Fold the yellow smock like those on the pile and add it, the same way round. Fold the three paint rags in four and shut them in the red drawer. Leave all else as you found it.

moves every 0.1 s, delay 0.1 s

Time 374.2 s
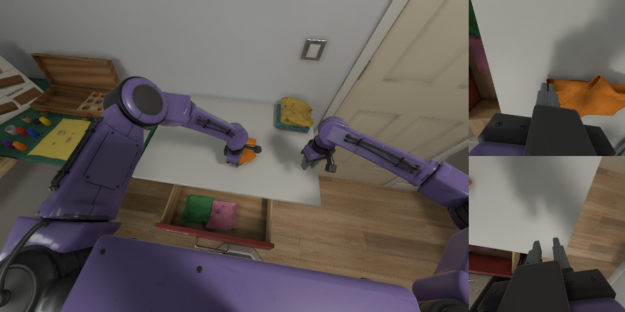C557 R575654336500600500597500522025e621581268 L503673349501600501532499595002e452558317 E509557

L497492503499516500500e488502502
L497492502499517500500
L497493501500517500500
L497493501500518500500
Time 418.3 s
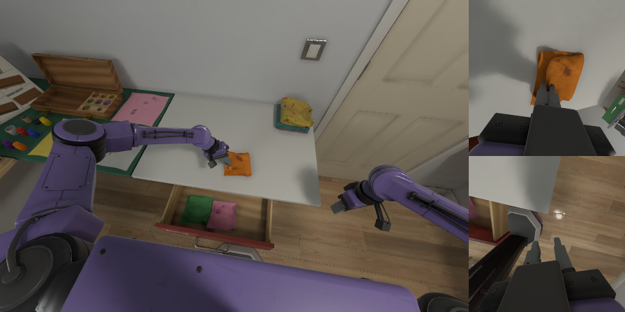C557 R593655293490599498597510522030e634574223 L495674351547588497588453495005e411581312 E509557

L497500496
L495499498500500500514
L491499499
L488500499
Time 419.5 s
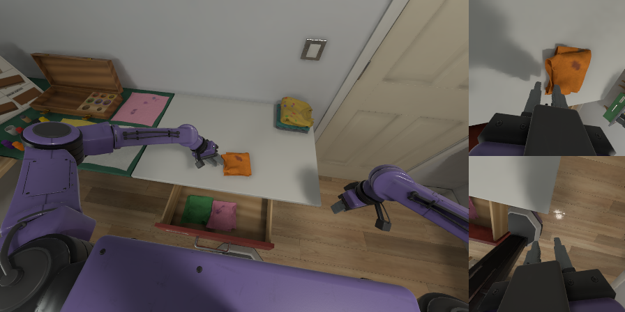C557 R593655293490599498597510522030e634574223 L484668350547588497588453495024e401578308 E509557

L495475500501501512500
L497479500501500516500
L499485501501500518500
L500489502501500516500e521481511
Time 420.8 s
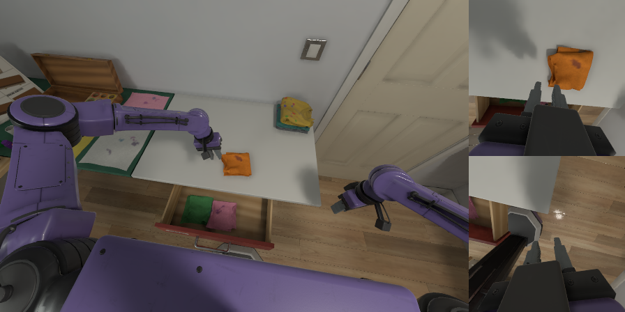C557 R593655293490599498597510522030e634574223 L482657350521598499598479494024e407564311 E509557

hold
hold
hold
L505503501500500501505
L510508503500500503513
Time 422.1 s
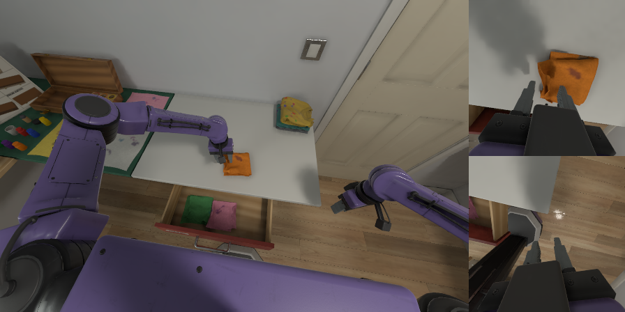C557 R593655293490599498597510522030e634574223 L491669352509600499599491495046e425569318 E509557

L501521500e507513501
L500517500e505512501
L500511500
L500505500
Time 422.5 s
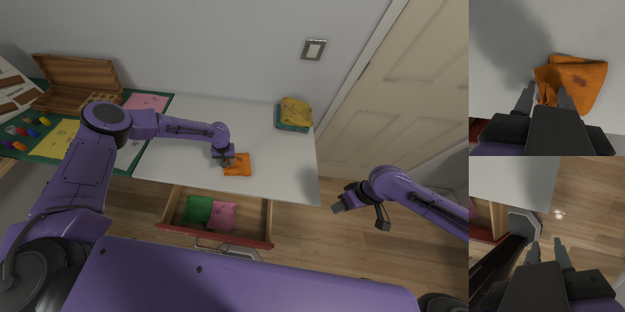C557 R593655293490599498597510522030e634574223 L492678353509600499599491495046e428574318 E509557

L502502500
L503502500500500499492
L504502500
L505502500500500498490
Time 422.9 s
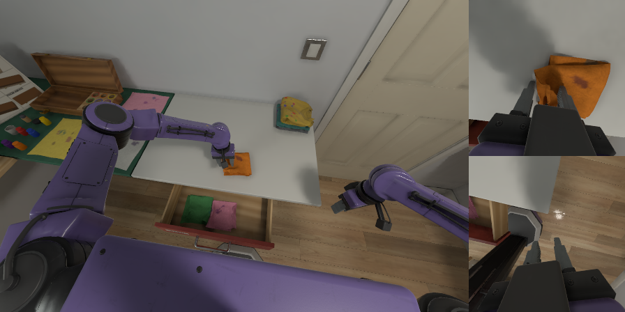C557 R593655293490599498597510522030e634574223 L492678353508600500600492495045e428574319 E509557

L505502500500500497500
L506502500500500497491
L506502500500500496500
L505502500500500497496
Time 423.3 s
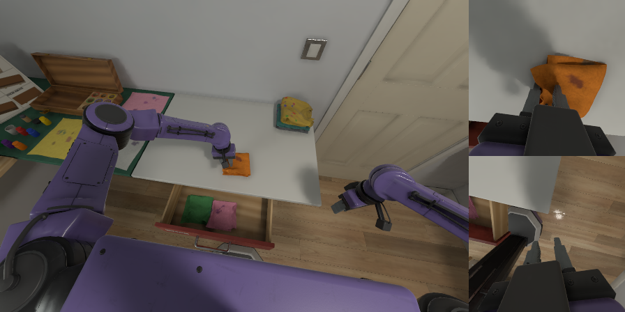C557 R594655293490599498597510522030e634574223 L493678353511599500599489495028e428575319 E509557

L505502500500500496500
L505502500500500496493
L506503500500500496500
L505503500500500496494
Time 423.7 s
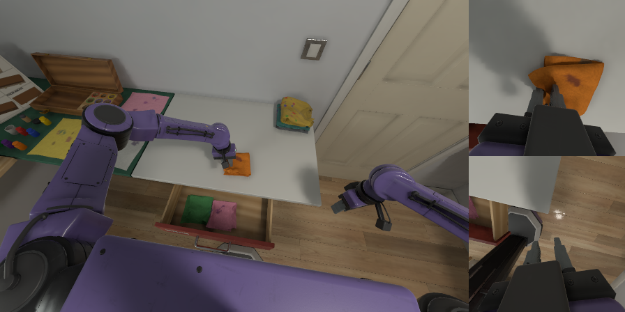C557 R594655293490599498597510522030e634574223 L495678353514599499599486495018e428575319 E509557

L506503500500500496500
L505503501500500496495
L505503501499500496500
hold
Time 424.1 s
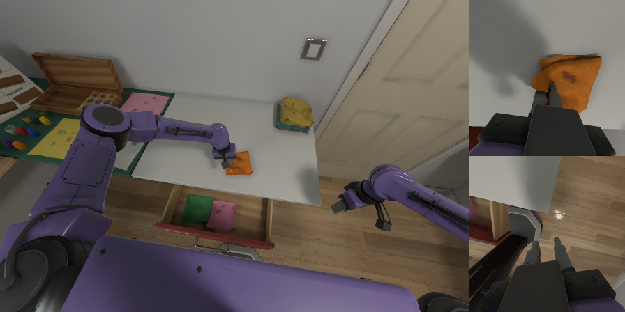C557 R594655293490599498597510522030e634574223 L496678353519598499598481495009e427576318 E509557

L501504500500500499497
L500504499500500500497
L499504499500500500500
hold
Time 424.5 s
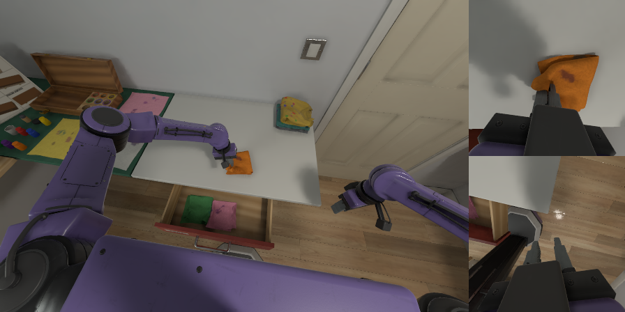C557 R593655293490599498597510522030e634574223 L497678353521598499598479495006e426577318 E509557

hold
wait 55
L498503499
L498501499
L498500500
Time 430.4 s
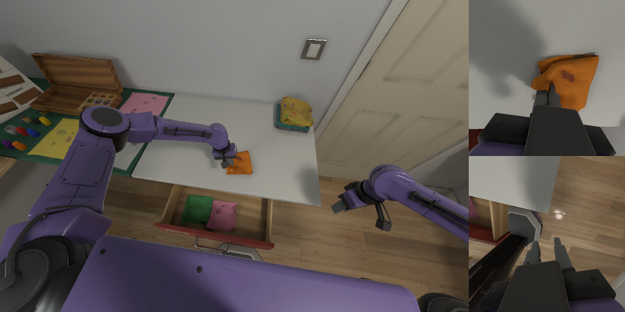C557 R593655293490599498597510522030e634574223 L497677353522598499597478495006e425577318 E509557

L498498500
L500492500500500500500
L502486499500500499500e494496499
L504479499500500498500e491492498
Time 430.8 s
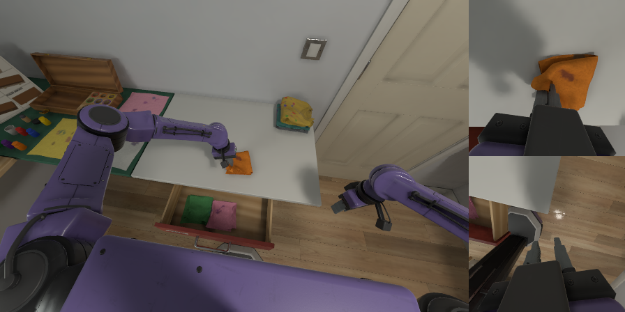C557 R593655293490599498597510522030e634574222 L497676352521598499598479495006e425576318 E509557

L505476500500500497500
L507474500
L508476500499500498500
L509477500
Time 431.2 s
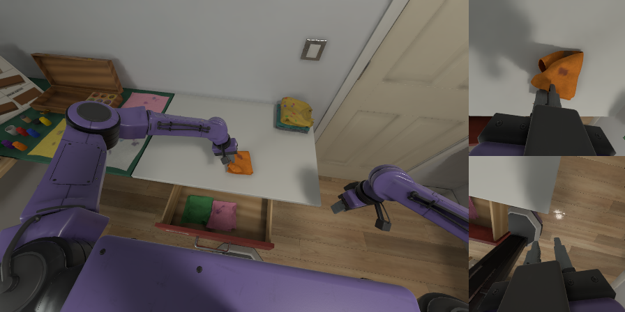C557 R593655293490599498597510522030e634574223 L499668352524597499597476495006e422573317 E509557

L508481500499500498500
L505488500500500499500
L502495499
hold
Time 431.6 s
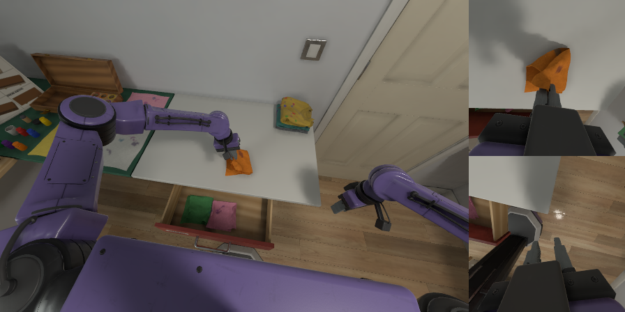C557 R593655293490599498597510522030e634574223 L501662352526597498596474495006e422569317 E509557

hold
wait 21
L498505500500500497500
L496511499500500493500
L493517499500500490500
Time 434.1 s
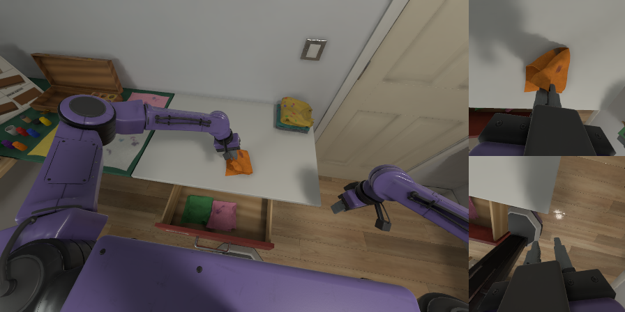C557 R593655293490599498597510522030e634574223 L501662352527596499596473495006e422569317 E509557

L492519498500500488500e478524492
L491520498500500489500
L492520498499500490500
L493519498499500492500
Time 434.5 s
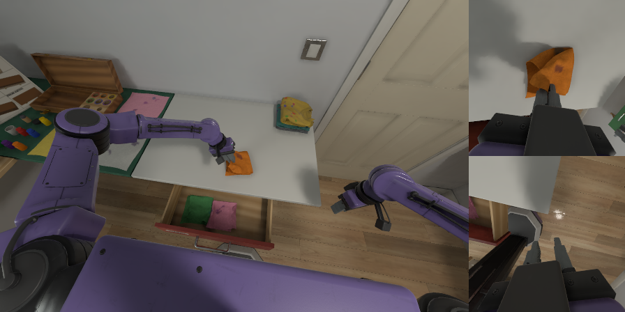C557 R593655293490599498597510522030e634574223 L499668352539592498592461495006e415576315 E509557

L494516499500500494508
L494510499
L494504500500500498510
L491500499
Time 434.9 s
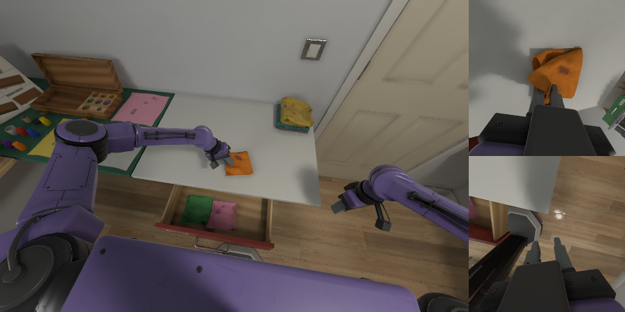C557 R593655293490599498597510522030e634574223 L496674351546588498588453495014e411582312 E509557

L488499499
L485499499
L484499499
L484499499
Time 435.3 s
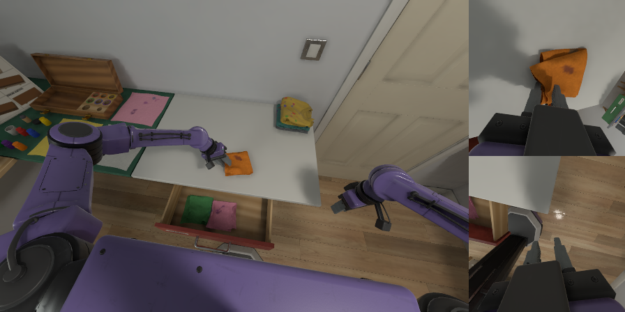C557 R593655293490599498597510522030e634574223 L492674351547588497588453495024e408582311 E509557

L486497499e488500493
L488489500e487495493
L489480500e488492494
L491476502500501501500e488488494
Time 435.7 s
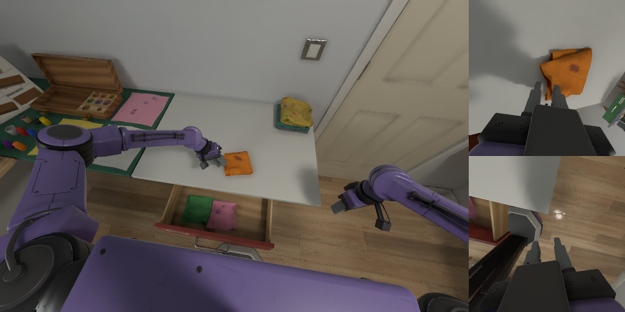C557 R593655293490599498597510522030e634574223 L487673351547588497588452495024e404581309 E509557

L493477501501504502500
L496481501502509505500
L498483501502514507500
L499486503503517509500
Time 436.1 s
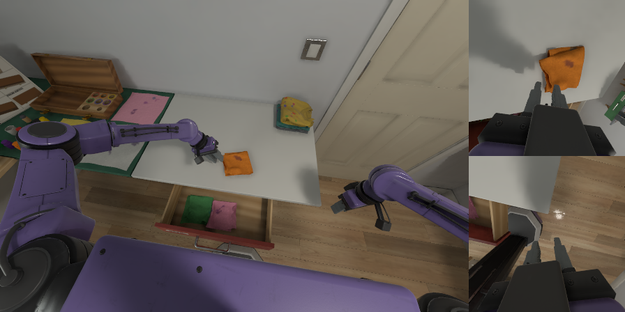C557 R593655293490599498597510522030e634574223 L484664351545589497589455490024e400577307 E509557

L500487504503519509500
L501489505504519510500
L502490507504519510500
L503492509504519509500
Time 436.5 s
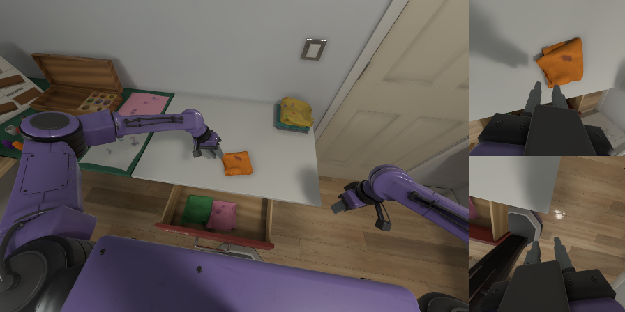C557 R593655293490599498597510522030e634574223 L484659352533594491588466468024e405573311 E509557

L504493510503518509500e521497511
L506495510503517508500e521498510
L507496510503516508500e522499510
L507498509503514507500e521499508
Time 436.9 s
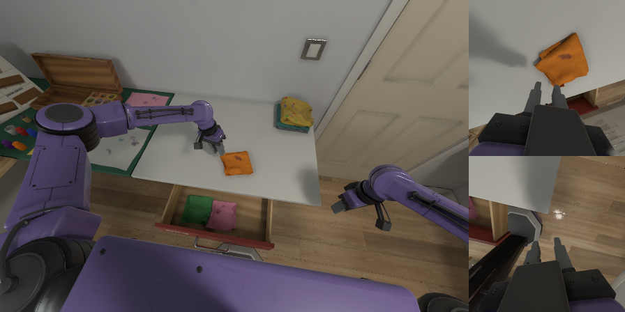C557 R593655293490599498597510522030e634574223 L485657355522597490583476449024e413571314 E509557

L507499508503512506500e519499507
L505500505502507504500e512500504
L502499503
hold
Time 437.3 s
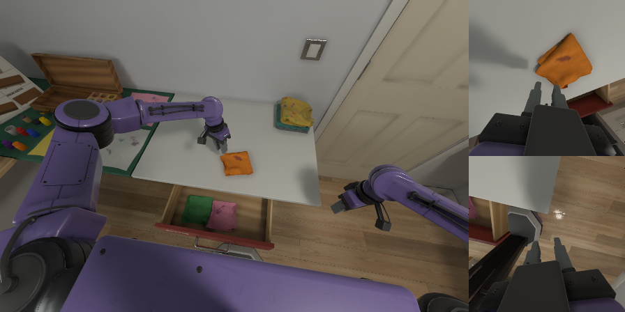C557 R593655293490599498597510522030e634574223 L488656359511599490574485434024e420571317 E509557

hold
hold
hold
hold
L504501502501505500503
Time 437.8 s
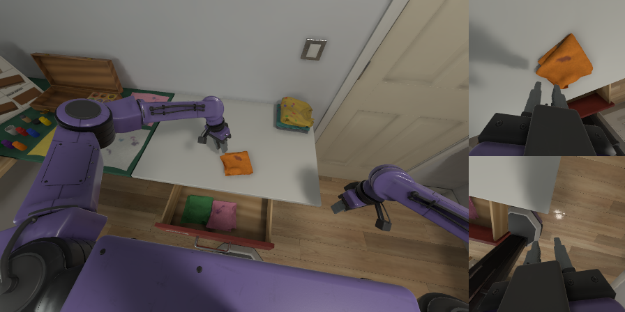C557 R593655293490599498597510522030e634574223 L488656359511599491574486434024e420571317 E509557

L508501503501510500505
L511502505501513501500
L512502505501515501504
L513503506502517501500
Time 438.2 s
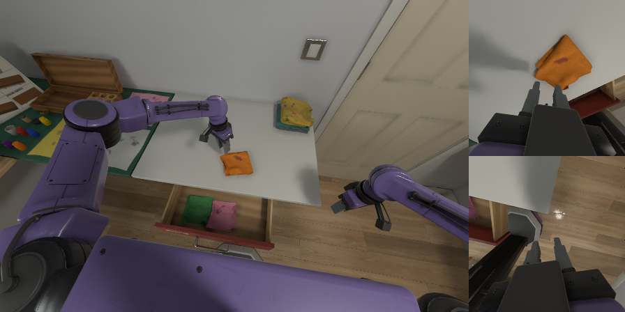C557 R593655293490599498597510522030e634574223 L491657360509599490565487425033e423571318 E509557

L514504506502518501504
L513506506502519501500
L512508506502520501504e518512502
L512509506503521501500e516513501
